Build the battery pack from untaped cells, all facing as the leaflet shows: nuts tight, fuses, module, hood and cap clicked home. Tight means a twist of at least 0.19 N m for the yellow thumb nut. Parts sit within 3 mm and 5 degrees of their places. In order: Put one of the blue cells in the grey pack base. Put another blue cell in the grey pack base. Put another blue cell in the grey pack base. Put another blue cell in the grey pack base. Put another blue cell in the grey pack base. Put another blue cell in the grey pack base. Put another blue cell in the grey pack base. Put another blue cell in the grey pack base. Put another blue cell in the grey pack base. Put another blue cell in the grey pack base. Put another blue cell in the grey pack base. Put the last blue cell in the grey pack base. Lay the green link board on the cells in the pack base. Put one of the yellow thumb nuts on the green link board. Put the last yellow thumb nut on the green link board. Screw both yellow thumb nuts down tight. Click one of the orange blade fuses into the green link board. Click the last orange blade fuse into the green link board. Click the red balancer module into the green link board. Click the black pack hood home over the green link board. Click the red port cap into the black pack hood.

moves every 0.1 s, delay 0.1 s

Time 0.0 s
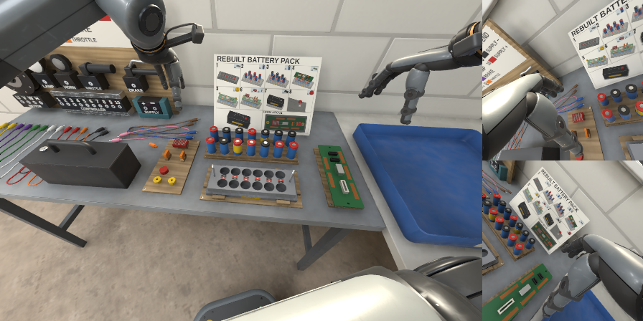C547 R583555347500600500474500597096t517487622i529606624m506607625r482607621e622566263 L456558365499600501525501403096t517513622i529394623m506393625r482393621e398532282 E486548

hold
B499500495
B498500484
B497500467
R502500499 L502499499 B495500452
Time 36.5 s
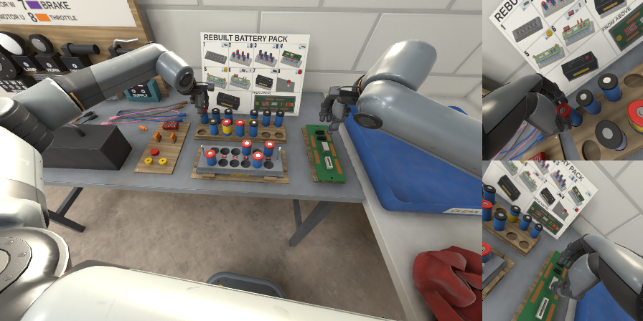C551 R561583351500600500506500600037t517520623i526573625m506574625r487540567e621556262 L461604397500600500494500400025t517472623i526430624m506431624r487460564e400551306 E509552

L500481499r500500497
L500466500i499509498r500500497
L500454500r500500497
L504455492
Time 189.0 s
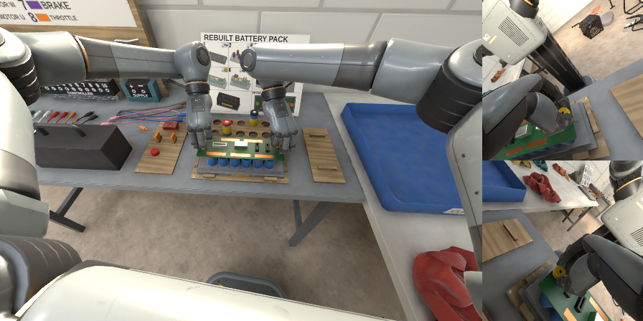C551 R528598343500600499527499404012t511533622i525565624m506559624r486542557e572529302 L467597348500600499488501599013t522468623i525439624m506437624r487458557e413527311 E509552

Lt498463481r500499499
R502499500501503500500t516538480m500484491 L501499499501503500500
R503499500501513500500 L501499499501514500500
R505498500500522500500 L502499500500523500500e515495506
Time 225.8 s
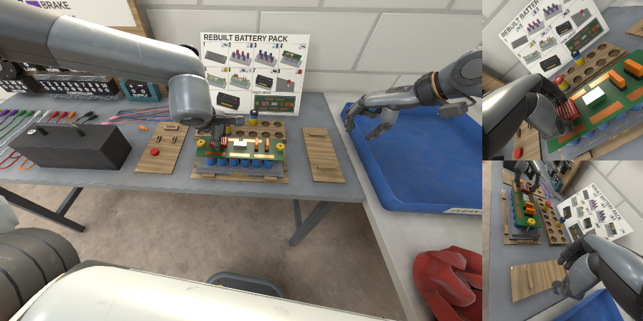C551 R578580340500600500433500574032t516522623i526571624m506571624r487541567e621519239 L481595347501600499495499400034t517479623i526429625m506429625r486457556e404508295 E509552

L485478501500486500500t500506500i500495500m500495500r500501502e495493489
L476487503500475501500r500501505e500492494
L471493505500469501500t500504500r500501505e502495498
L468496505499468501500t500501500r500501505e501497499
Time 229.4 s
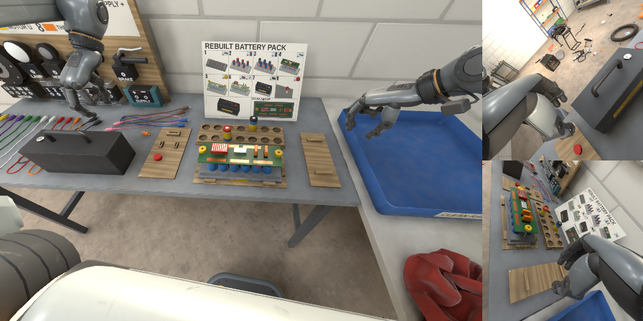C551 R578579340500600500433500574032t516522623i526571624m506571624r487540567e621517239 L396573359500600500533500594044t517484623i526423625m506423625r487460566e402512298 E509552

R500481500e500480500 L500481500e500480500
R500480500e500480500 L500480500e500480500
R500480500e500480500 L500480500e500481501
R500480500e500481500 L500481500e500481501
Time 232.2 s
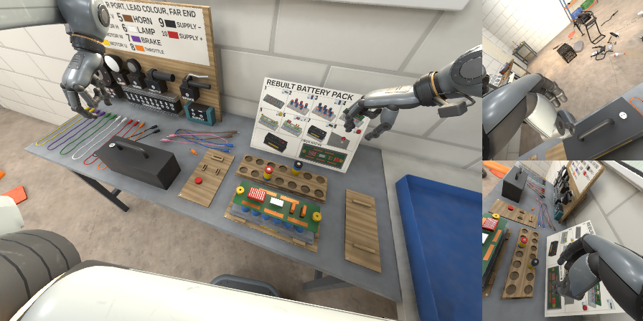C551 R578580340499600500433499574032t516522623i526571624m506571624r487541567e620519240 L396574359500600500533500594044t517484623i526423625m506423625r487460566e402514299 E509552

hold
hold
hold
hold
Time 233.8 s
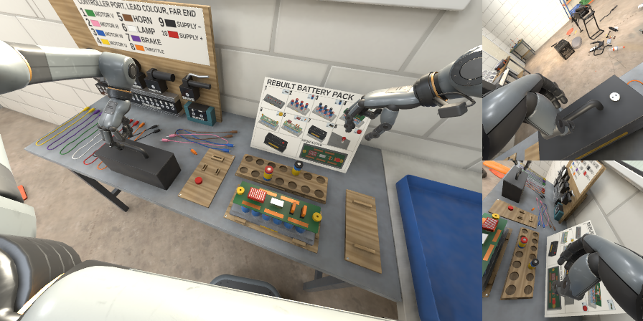C551 R578580340500600500433500574032t516522623i526571624m506571624r487541567e621519239 L397608360500600500533501594036t517479624i526427624m506427624r487460567e402529304 E509552

L500517500
L500510500
hold
hold
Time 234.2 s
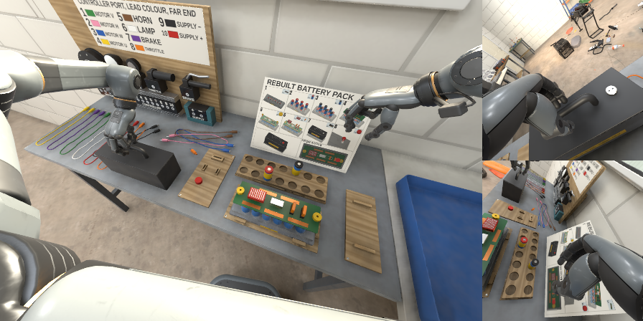C551 R578580340500600500433500574032t516522623i526571624m506571624r487541567e621519239 L397616360500600500533500594036t517479624i526427624m506427624r487460567e402532306 E509552

hold
hold
Lt500496499i500502500m500502500
Lt500494499i500504500m500504500
Lt500495500m500504500
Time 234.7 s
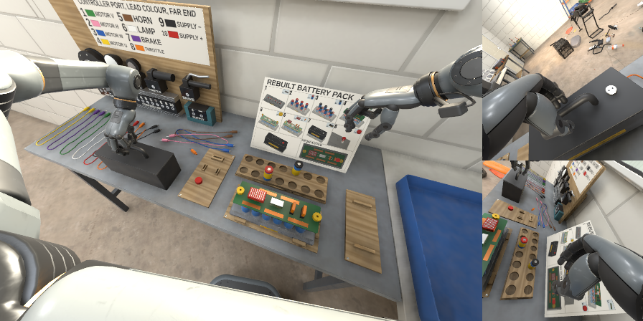C551 R578580340500600500433500574032t516522623i526571624m506571624r487541567e621519239 L397615361500600500533500594035t517478624i526427624m506427624r487460567e402532306 E509552

Li500504500m500504500
Lt500498500i500504500m500504500
Lt500497500i500504500m500504500
Lt500497500i500504500m500504500
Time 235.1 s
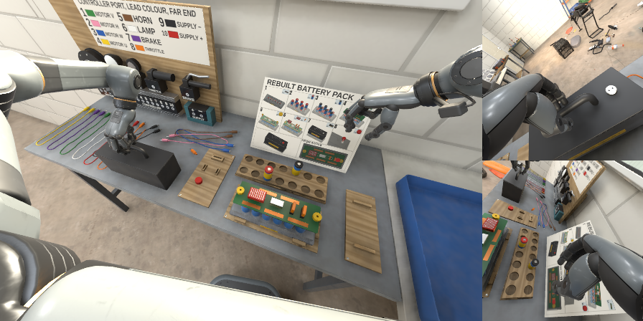C551 R578580340500600500433500574032t516522623i526571624m506571624r487541567e621519240 L397615361500600500533500594024t517474623i525433624m506433624r487460567e402532306 E509552

Lt500497500i500504500m500504500
Lt500496500i500504500m500504500
Li500504500m500502500
Lt500496500i500499500m500499500
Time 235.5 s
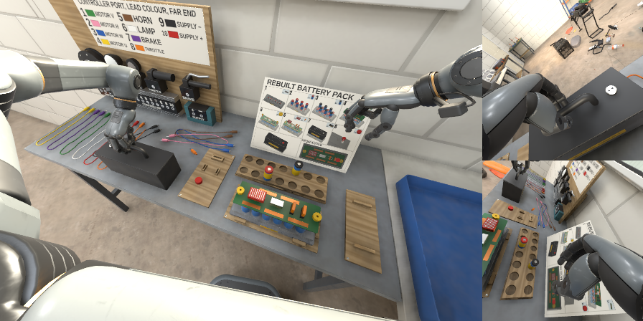C551 R578580340500600500433500574032t516522623i526571624m506571624r487541567e621519240 L397615360500600500533500594015t517469623i525438625m506437625r487460567e402532306 E509552

L500500500t500496500
Lt501486495i499508497m500508497r500500499
Lt503471487i499517494m500516493r500500497
L500498499t506460477i498523491m500522489
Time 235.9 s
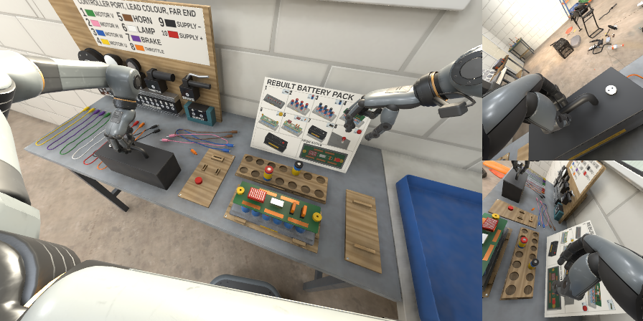C551 R578580340500600500433500574032t516522623i526571624m506571624r487541567e621519239 L397616360500600500533500594010t517465623i525439624m506439624r487460566e402532306 E509552

L500489499t506461478r500500497
L500482500i498522491r500500497
L501486500r500500497
L500493499r500500497
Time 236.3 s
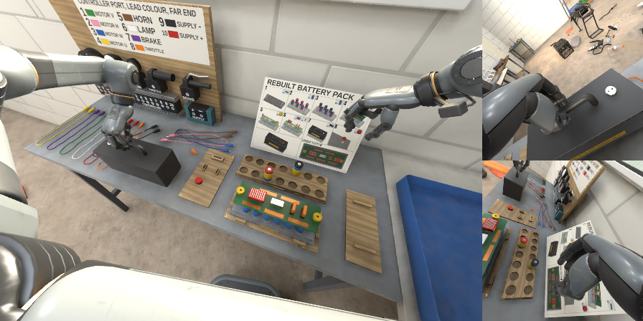C551 R578580340500600500433500574032t516522623i526571624m506571624r487541567e621519239 L397611360500600500533500594009t516464622i525439624m506439624r487460562e402531305 E509552

L500497500
Lm500521489r500499497
L501496500
L504483498
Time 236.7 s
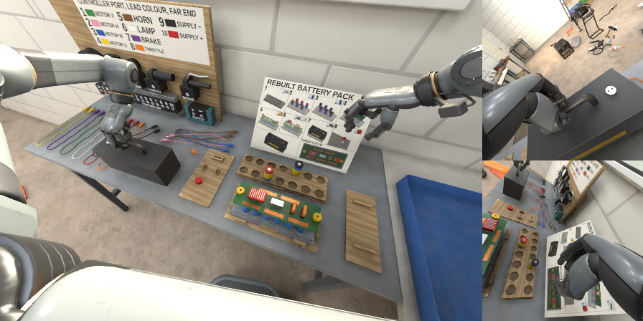C551 R578580340500600500433500574032t516522623i526571624m506571624r487541567e621519239 L397611360500600500533500594009t516464622i525439624m506439624r487459559e402530305 E509552

L509470496500501500500r500499498
L521467491500503500500
L532471487500507500500
L536479486500515500500
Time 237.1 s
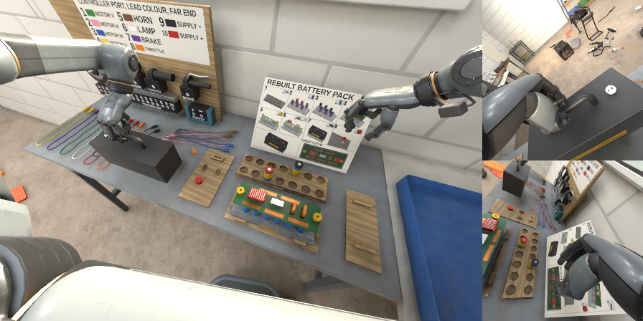C551 R578580340500600500433500574032t516522623i526571624m506571624r487541567e621519240 L406598357500600500538500592009t516464622i525439624m506439624r487458556e400523301 E509552

L535486486500521500500e502483493
L534490487500525500500
L533491487500525500500
L534491486500525499500
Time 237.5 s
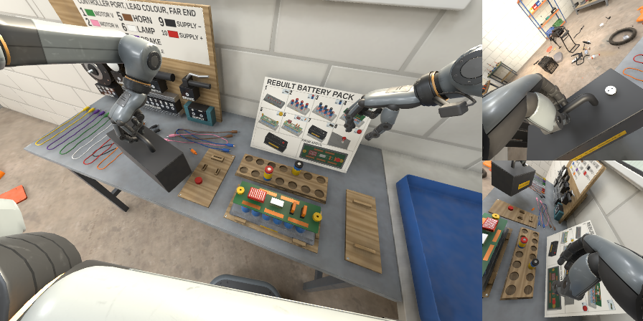C551 R578580340500600500433500574032t516522623i526571624m506571624r487541567e621519239 L419594352499600501565500576009t516464622i525439624m506439624r487458556e400517298 E509552

L534491486500525499500
L534492487500525500500
L533492487500525500500
L534491487500525499500e508488500
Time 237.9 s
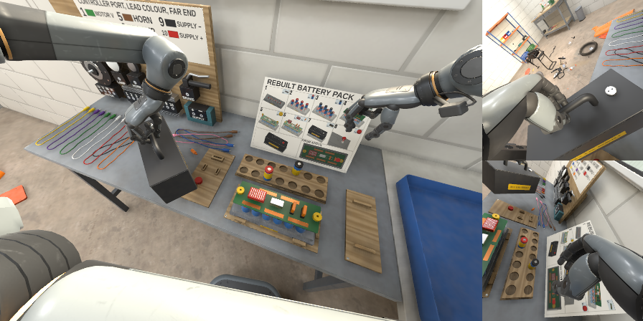C551 R578580340500600500433500574032t516522623i526571624m506571624r487541567e621519239 L434590346500600501589499546009t516464622i525439624m506439624r487458556e402513297 E509552

L534491486500525499500e510487500
L534491486500525500500
L533491487500525500500
L533491487500525499500
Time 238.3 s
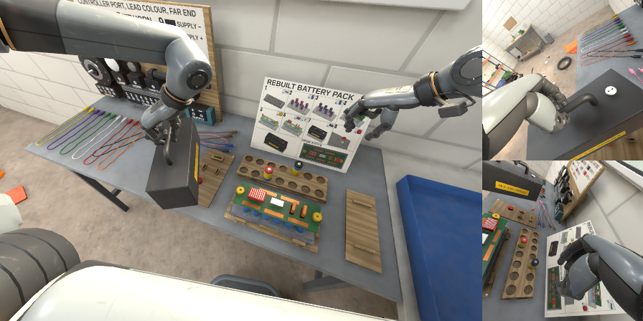C551 R578580340500600500433500574032t516522623i526571624m506571624r487541567e621519240 L449587341500600502600499509009t516464622i525439624m506439624r487458556e406509298 E509552

L533492487500525499500t508463479i498523490r500499500
L533493486500525500500
L534493486501525500500
L534493487500525500500e515489502
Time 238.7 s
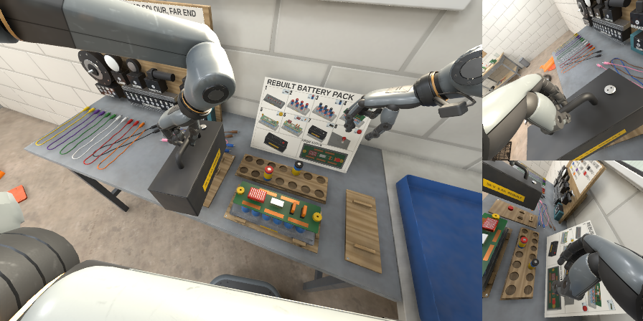C551 R578580340500600500433500574032t516522623i526571624m506571624r487541567e621519239 L464584335501600502595500470008t518464623i525439625m506440624r486457556e411505298 E509552

L534494487500525499500e515489501
L534496487501525499500
L534497487501525500500
L534497487501525500500
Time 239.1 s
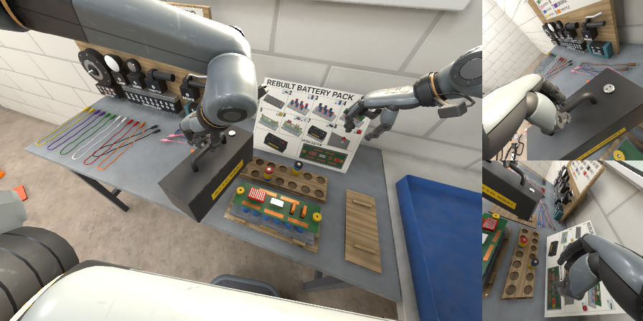C551 R578581340500600500433500574032t516522623i526571624m506571624r487541567e621519240 L480583329501600502577500436008t518464623i525439625m506440624r486457556e417501300 E509552

L534498487500525499500
L534497487500526499500
L533497487501525500500e514494501
L533497487501525500500e514494500
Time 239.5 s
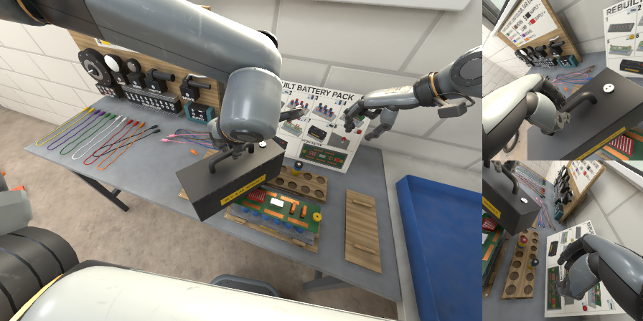C551 R578581340500600500433500574032t516522623i526571624m506571624r487541567e621519239 L497582323501600502542502409008t518464623i525439625m506440624r486457556e426498302 E509552

L534498487500525499500e512497501
L534498487500525499500t505462479i498524489
L534497487501525499500
L534497487501525500500
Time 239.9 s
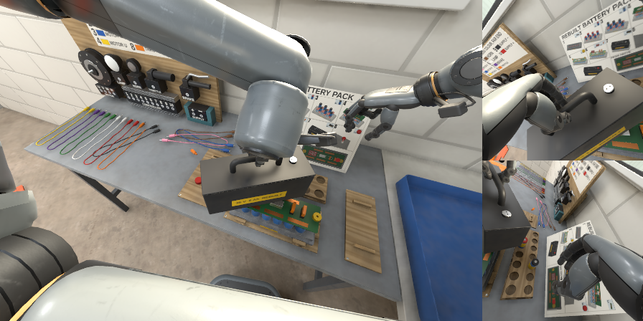C551 R578580340500600500433500574032t516522623i526571624m506571624r487541567e621519239 L512582317502600502504502400008t518464623i525439624m506440624r486457556e432497303 E509552

L533497487501525500500
L531498488501523499500
L526498490500520499500
L515498494500512499500
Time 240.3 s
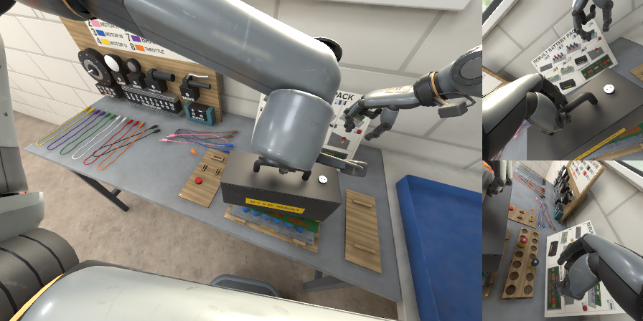C551 R578580340500600500433500574032t516522623i526571624m506571624r487541567e621519240 L525581313502600503473504404008t518464623i525439624m506440624r486457556e436498305 E509552

hold
hold
hold
hold
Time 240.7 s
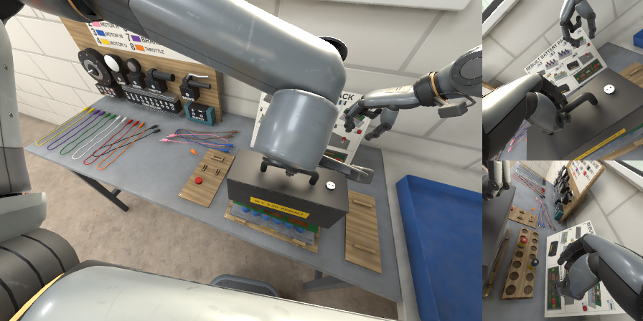C551 R578580340500600500433500574032t516522623i526571624m506571624r487541567e621519239 L527581312503600503466504406008t517464623i525439624m506440624r486457556e437499305 E509552

hold
L500505499501503500500
L499509498502506500500
L498507498501505500500e499500500
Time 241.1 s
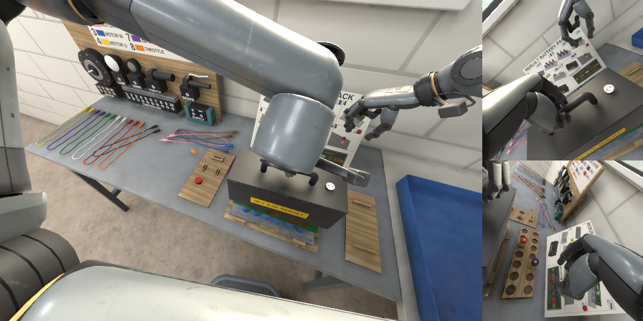C551 R578580340500600500433500574032t516522623i526571624m506571624r487541567e621519239 L527583312503600504463505407008t517464623i525439624m506440624r486457556e437499306 E509552

Le499498498
hold
hold
hold
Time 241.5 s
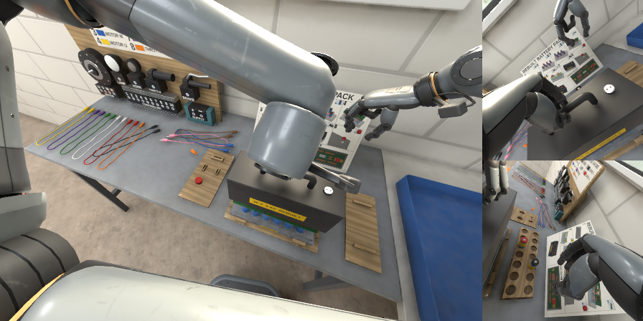C551 R578580340500600500433500574032t516522623i526571624m506571624r487541567e621519240 L527584311503600504461505408008t517464623i525439624m506440624r486457556e437499306 E509552

hold
L500504500t505463480
L500510499501500499500
L500516499
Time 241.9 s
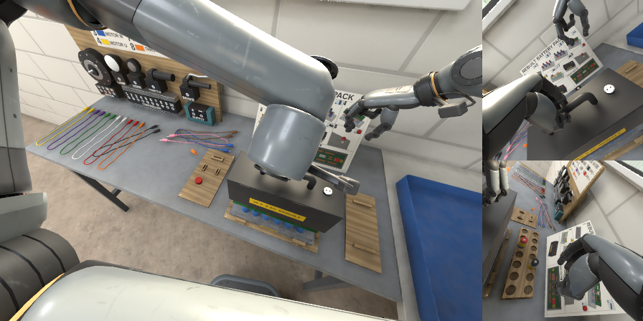C551 R578580340500600500433500574032t516522623i526571624m506571624r487541567e621519239 L527586311503600505461505408008t517464623i525439624m506440624r486457556e437499306 E509552

L500519500
L500517500
L499513499
L499511499
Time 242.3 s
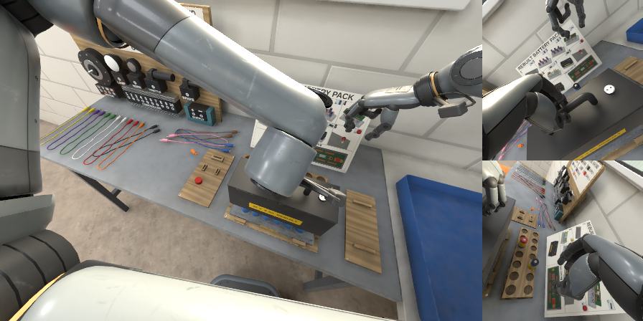C551 R578580340500600500433500574032t516522623i526571624m506571624r487541567e621519239 L527594311504600505461506408008t517464623i525439624m506440624r486457556e441502308 E509552

L500509499
L500505499
hold
hold
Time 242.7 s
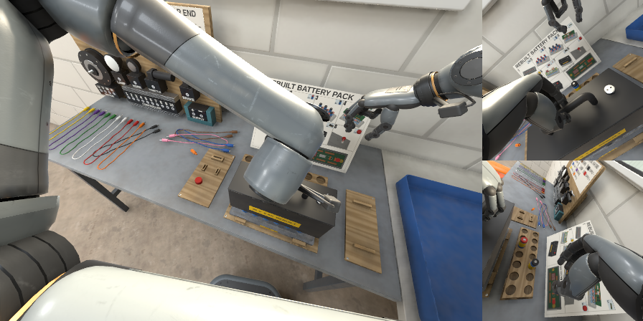C551 R578580340500600500433500574032t516522623i526571624m506571624r487541567e621519239 L527597311504600505461506408008t517464623i525439624m506440624r486457556e443504310 E509552

hold
hold
hold
L500498500
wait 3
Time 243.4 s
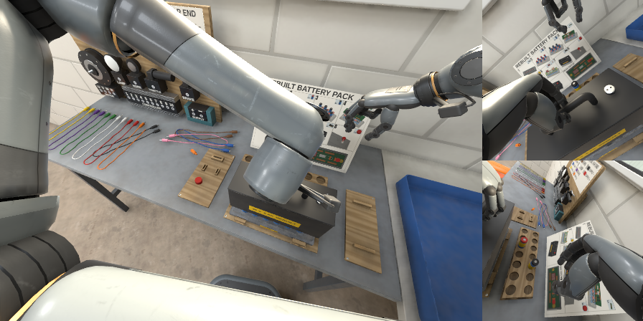C551 R578580340500600500433500574032t516522623i526571624m506571624r487541567e621519239 L527597311504600505461506408008t517464623i525439624m506440624r486457556e443504310 E509552

L500506499500500501500
L500514500500499501500
L501518500
L501518500
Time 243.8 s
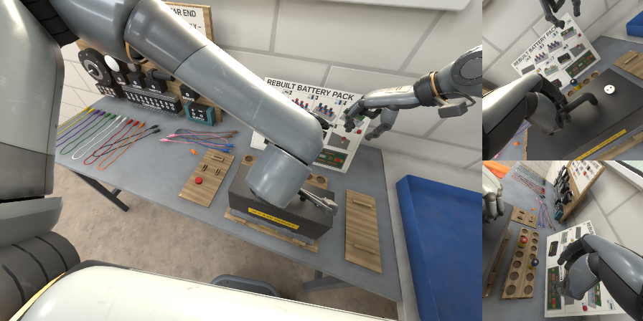C551 R578580340500600500433500574032t516522623i526571624m506571624r487541567e621519240 L527602311503600505461506408008t517464623i525439624m506440624r486457556e445506311 E509552

L500515499
L499509499500500500500
L499507500
L500507500
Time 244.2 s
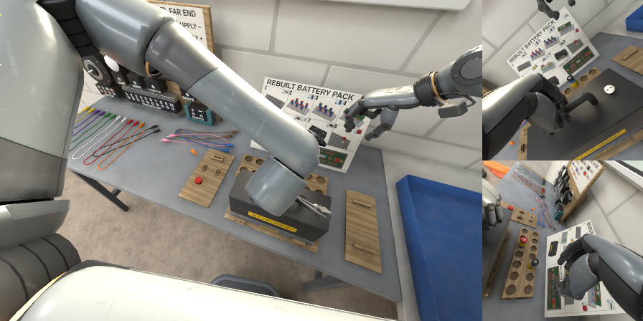C551 R578580340500600500433500574032t516522623i526571624m506571624r487541567e621519239 L527608311503600505461506408008t517464623i525439624m506440624r486457556e448509313 E509552

hold
hold
hold
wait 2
L499503500t502480492i499513495m500510495
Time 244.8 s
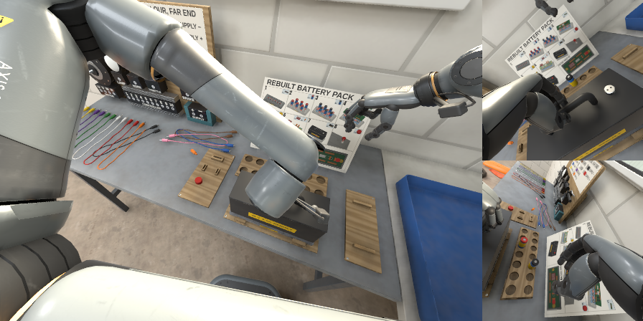C551 R578580340500600500433500574032t516522623i526571624m506571624r487541567e621519239 L527610311503600505461506408008t517464623i525439624m506440624r486457556e450511314 E509552

L500506500t499500500i500501500m500501500
L500508499t500501500i500499500m500499500
L500511499t500501500i500498500m500499500e508503501
L500514499i500498500m500498500e508506502
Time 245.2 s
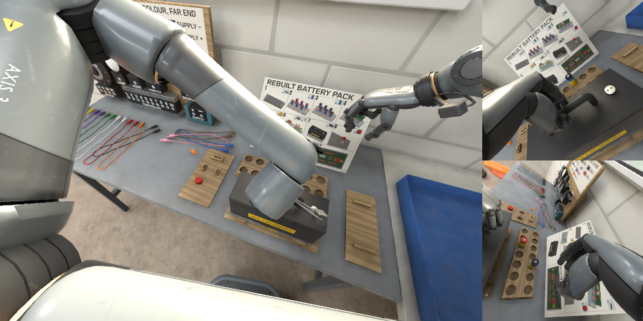C551 R578580340500600500433500574032t516522623i526571624m506571624r487541567e621519239 L527612312503600505461506408012t517467623i525438625m506439624r486457556e451512314 E509552

L500512499t500503500i500499500r500501503e506507503
L499511499m500499500r500502506
L499508500r500503507
L499509500t500501501r500501505
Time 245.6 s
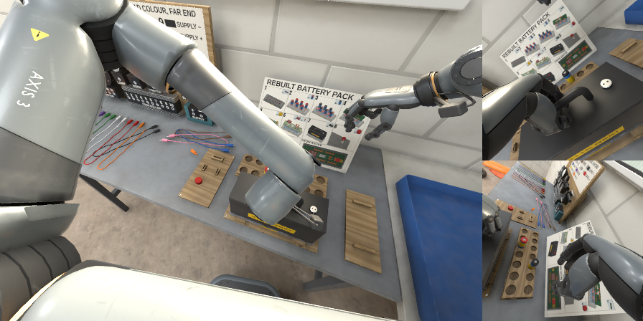C551 R578580340500600500433500574032t516522623i526571624m506571624r487541567e621519240 L527617311503600505461506408015t517468623i525437625m506437624r487458559e453514316 E509552

L500512501t500502501r500500502
Lr500500503
Lt501503502r500500503
Lt501504502r500500504
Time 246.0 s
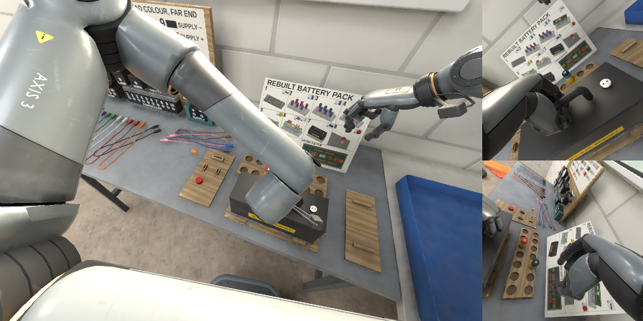C551 R578580340500600500433500574032t516522623i526571624m506571624r487541567e621519240 L528617312503600505461506408014t516467623i525437625m506437624r487460562e454515317 E509552

hold
L500511501t501501501i500503500m500502500r500500505
L500505501t501498501i500505500m500504500r500500504
L500499502t500497500m500504500
L500498502t500496500i500505500m500505500r500499502
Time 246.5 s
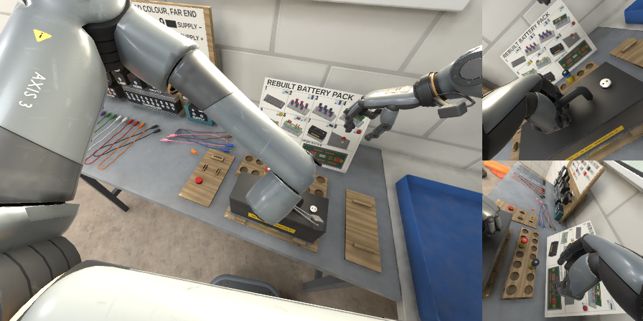C551 R578580340500600500433500574032t516522623i526571624m506571624r487541567e621519240 L527617311502600505461506408009t517466624i525441625m506440624r487461565e454514316 E509552

L500498501t500495500i500505500m500505500
L499497499i500505500m500505500
L499497499t500496500i500505500m500505500
L500496500t501497499i500503499m500501499
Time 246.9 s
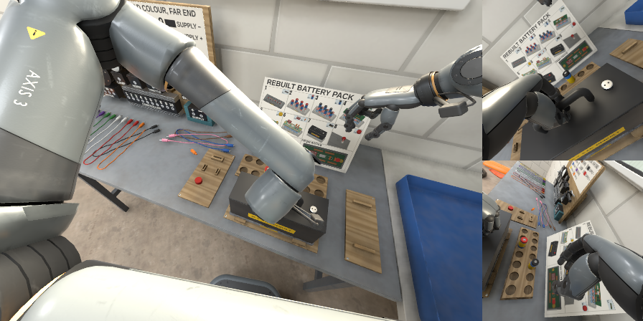C551 R578580340500600500433500574032t516522623i526571624m506571624r487541567e621519240 L527616312503600505461506408000t517460624i524444626m506447625r487460566e453514315 E509552

L500494500t502484493i499511495m500506496r500500498
L500495499t505470484i499518491m500513492r500500497
Lt506461475i498522488m500517489r500500497
Lt506463477m500514491r500500497
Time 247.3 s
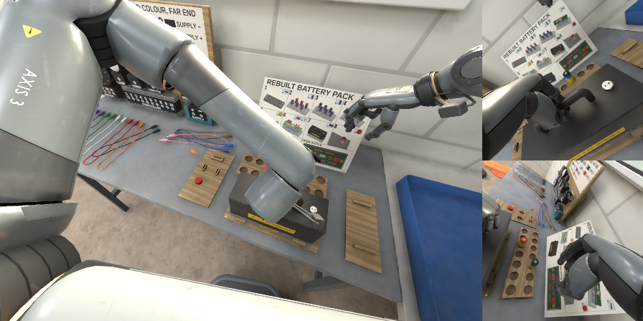C551 R578580340500600500433500574032t516522623i526571624m506571624r487541567e621519239 L527615311503600505461505408000t517456622i524447624m506452621r487460564e453513315 E509552

Lr500500497
Lt504472485i499516493m500509495r500500498
Lt501490496i500506498m500503498r500500501
Lt500500499i500499500m500499500r500500502
Lt500501500i500499500
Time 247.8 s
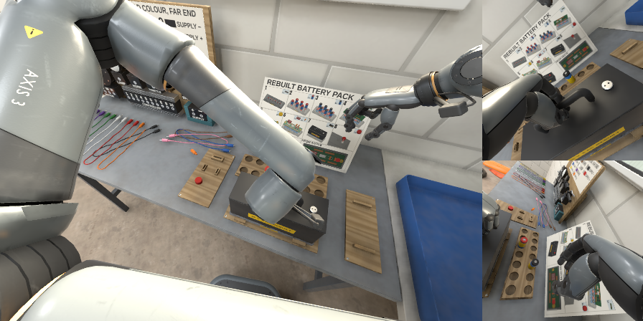C551 R578580340500600500433500574032t516522623i526571624m506571624r487541567e621519239 L527616311503600505461506408000t517457622i524446624m506453621r487460561e453513315 E509552

Li500499500m500498500
Lt500500499i500498499m500498499
Lt500504500i501495500m500493500r500500501
Lt500513500i501487500m500484501r500500502
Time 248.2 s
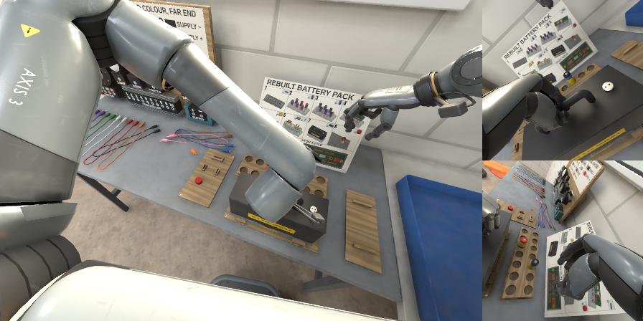C551 R578580340500600500433500574032t516522623i526571624m506571624r487541567e621519239 L527615311503600505461506408000t517461622i524443624m506448622r487460563e452513315 E509552

Lt500522500i502484500m500476501r500500503
Lt500519501i501486501m500478502
Lt500510501m500490502
Lm500499501r500500501
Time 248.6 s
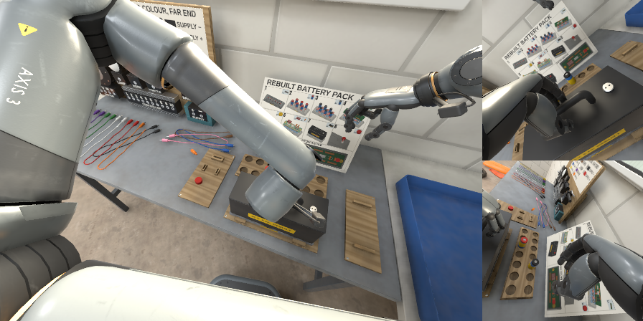C551 R578580340500600500433500574032t516522623i526571624m506571624r487541567e621519240 L527614312503600505461506408037t517480623i526428624m506425623r487460566e452513315 E509552

Li500499500
hold
L500498499
L499485500
